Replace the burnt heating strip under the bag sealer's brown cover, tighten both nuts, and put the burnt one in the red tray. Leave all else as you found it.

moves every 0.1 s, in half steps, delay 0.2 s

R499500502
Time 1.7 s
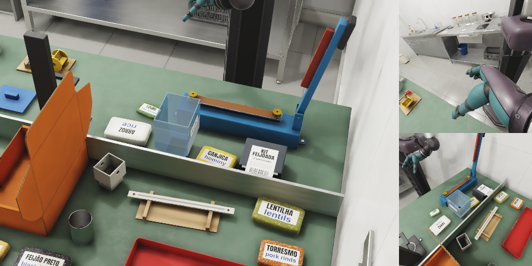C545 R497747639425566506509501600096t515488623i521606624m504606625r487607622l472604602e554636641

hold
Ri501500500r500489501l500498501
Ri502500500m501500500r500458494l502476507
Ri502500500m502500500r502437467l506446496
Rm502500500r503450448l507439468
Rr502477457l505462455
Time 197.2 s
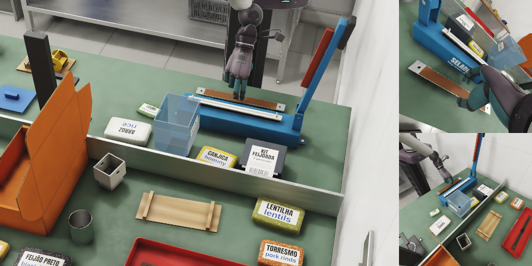C545 R542794596500600500474500403044t515517624i524576625m507576625r490540566l478539560e495679658

R500514500
R498530499500498500500
R498542499
R500544500
R502532501
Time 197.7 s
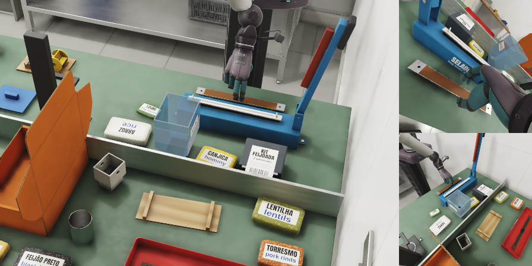C545 R541797596500600500475500403044t515517624i524576625m507576625r490540566l478539560e494682657

R502518501
hold
hold
hold
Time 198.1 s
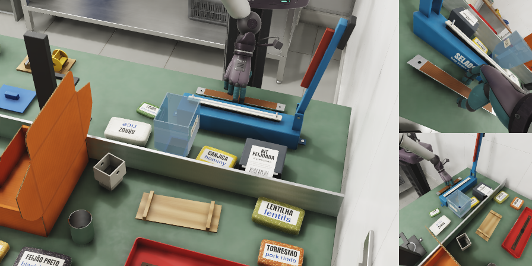C545 R541802596500600501475501403044t515517624i524576625m507576625r490540566l478539560e493687655

hold
Rt500505500i500495500m500496500
hold
Rm500496500
Rt500504500i500496500m500496500
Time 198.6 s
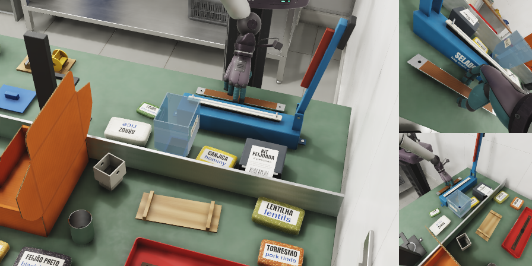C545 R541802595500600500475500403037t515520624i524573625m507573625r490540566l478539560e493687655

Ri500496500m500496500
Rt500503500i500496500m500496500
Rt500503500i500496500m500496500
Rt500499500i500501500m500501500
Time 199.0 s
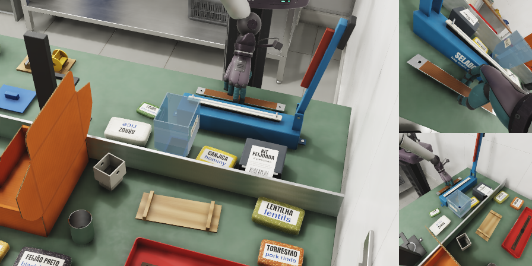C545 R541802596500600500475500403030t515523624i524568625m507568625r490540566l478539560e493687655

Rt500505499i500498499m500499499r500500499l501500499
Rt501511498i499496499m500496499r500500497l501500497
Rt501514497i499493499m499493498
Rr500500497l501500497
R501494503t501513497i499492498m499493498r500500497l501501497
R501484503m500493498r500500497
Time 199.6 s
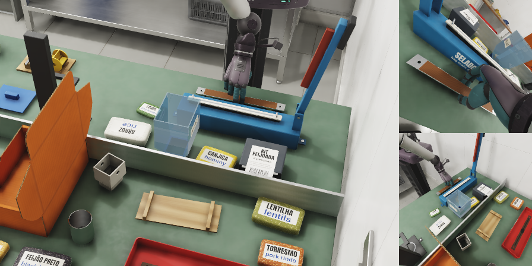C545 R541802596500600500475500403028t515525624i524568625m506568625r490540564l479539557e493687655

R501474503t501514497r500500497l500500498e504480512
R502468501r500500497l500500498e506474516
R502472501e505478513
Re506484509
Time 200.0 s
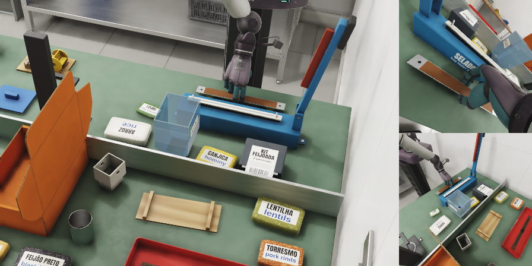C545 R541800596500600500475500403027t515525624i523567625m506567625r490540560l479540554e493684656

Rr500501498l500501498
hold
R499496502
Rr499501499l500501499
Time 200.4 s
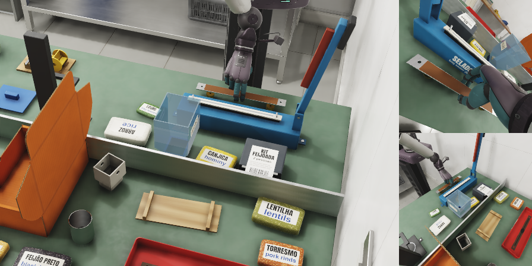C545 R542797596500600501475500403027t515525624i523567625m506567625r490540558l479541552e494682657

hold
R501488503494500501500
R501468503488500504500r500502499
R501438506479500505500
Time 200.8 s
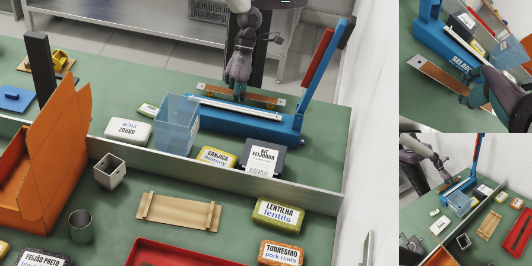C545 R541797596500600500475500403027t515525624i523567625m506567625r490541556l478542551e494682658

R501408506471500507500e503454550
R498392492470502509500e509442554
R491390463474502507500
R481410427485500504500
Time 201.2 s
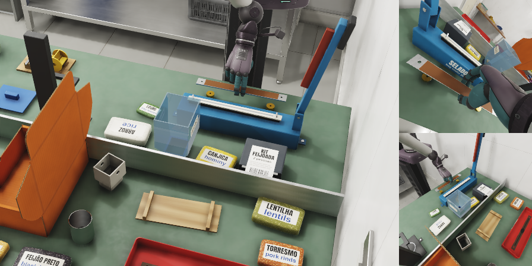C545 R541788595497599490475490404027t515525624i523567625m506567625r490543556l478542551e494676664

R474442396500500500500e541458494
R469472378514500497500e547474462
R466494371526502493500e553486439
R474508388527500492500
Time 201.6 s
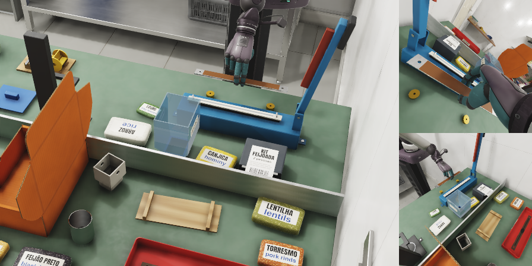C545 R538775585495598483475483405027t515525624i523567625m506567625r490543556l478542551e500669665

R483522421524500492500
R493526457516500494500
R497522483
hold
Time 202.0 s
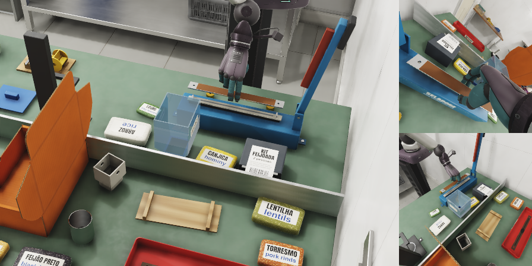C545 R534777569498600497474497403027t515525624i523567625m506567625r490543556l478542551e506669656

hold
hold
hold
R499504502
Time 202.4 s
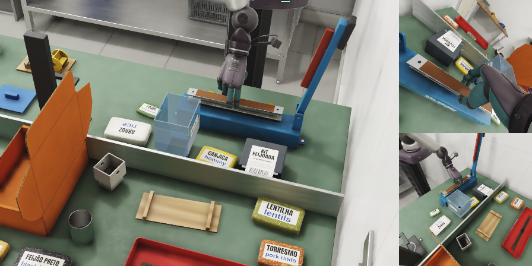C545 R534779568499600500474500403027t515525624i523567625m506567625r490543556l478542551e506671654

R499508502
R499512502
R500512500
R502510501
hold
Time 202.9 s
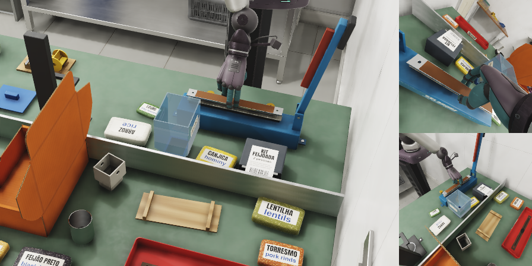C545 R534781568499600500474500403027t515525624i523567625m506567625r490543556l478542551e505672653

hold
hold
Rt500514497i500494499
R499498502
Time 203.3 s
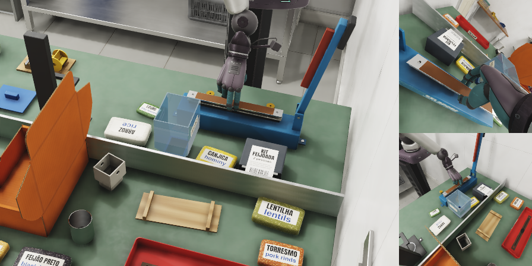C545 R534782568499600500474500403027t515525624i523567625m506567625r490543556l478542551e505672653

hold
R499504502
R501510503
R501516503
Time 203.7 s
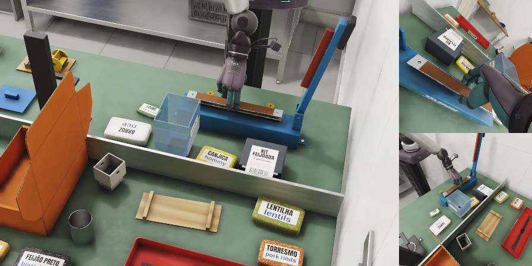C545 R534782568499600500474500403027t515525624i524567626m506567625r490543556l478542551e505672653

R501520503
hold
hold
hold
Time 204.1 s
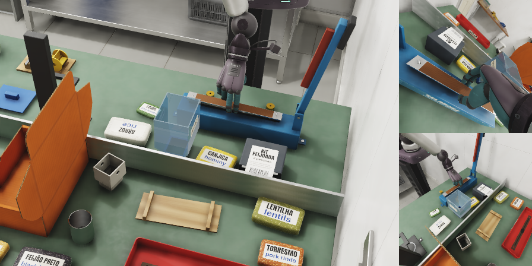C545 R534785568499600500474500403027t515525624i524567626m506567625r490543556l478542551e504674652

hold
Rt500511498i499495499m500495499
Rt500504499i500498499m500498499
Rt500499500i500501500m500501500
Rt500497500i500503500m500503500
Rt500495500i500505500m500505500
Rt500493500i500508500m500507500r500498504l500499504
Rt500496500i500506500r500499504l500499503
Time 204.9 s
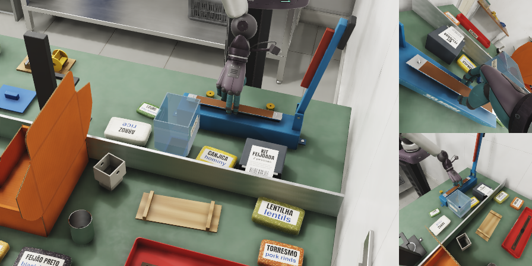C545 R534785568499600500474500403032t515522624i524569626m506570625r490543556l478542551e504674651

Ri500503500r500498507l501498506
R501496503l500500503
R501482503499496502500r500500504l500500503
R501464503496492502500r500500502l500500502
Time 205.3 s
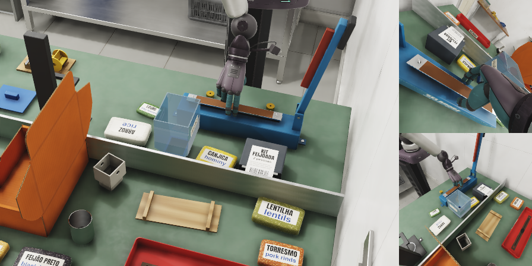C545 R534785568499600500474500403043t515517624i524576625m506576625r490541562l478540556e504674652

R504442505491482503500r500500502e502464537
R511432512486472503500e497460551
R528438526483462503500r500500501l500500501e489468555
R548456540482456505500e479484553
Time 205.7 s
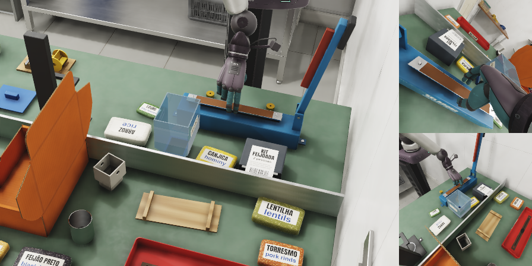C545 R534780568498600498479497402043t515518624i524576625m506576625r490541565l478540558e505670656

R568476553482452505500e468502544
R579488558484452506500l501499501e461516536
R584496561488450504500
R586498562491450503500
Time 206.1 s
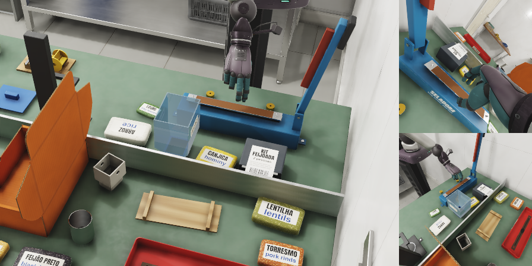C545 R541773573497599488501488401043t515518624i524576625m506576625r490541565l478540559e501668663

R586502562495448504500
R587506561499448504500
R580522556505448503500
R570542550508448503500
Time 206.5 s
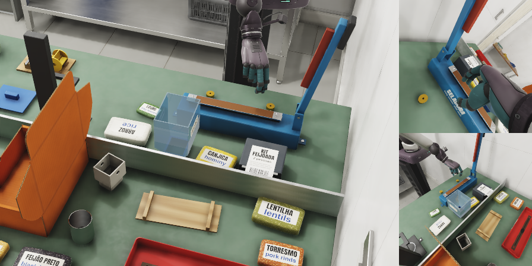C545 R554773582499598483527484405043t515518624i524576625m506576625r490541566l479539560e498670666

R550564536512450503500
R533580522515450503500
R515588510517454504500
R507588504519456503500
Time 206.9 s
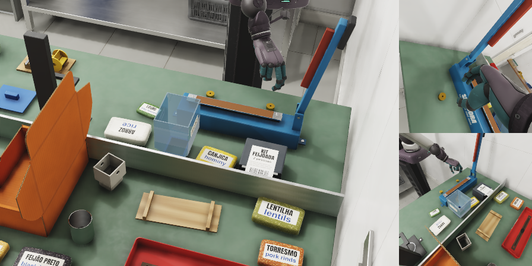C545 R564780588501599487552488415043t515518624i524576625m506576625r490541566l479539560e501671660

R502576501516464501500
R499560502513474502500
R499538502
R501520503504492501500
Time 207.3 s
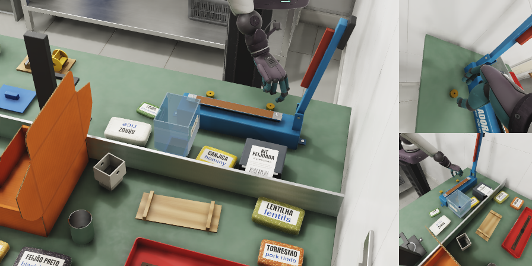C545 R566792589501600496569496428043t515518624i524576625m506576625r490541566l479539560e506674650

hold
R501502503
hold
hold
